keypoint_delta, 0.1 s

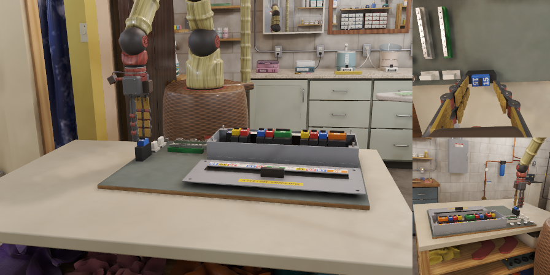R -215 315 1303, 0 100 0, -26 0 -97, 52. Camera 410, -1 25 97, 100 3 0

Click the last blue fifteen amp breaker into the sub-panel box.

R500515501495501483504500516
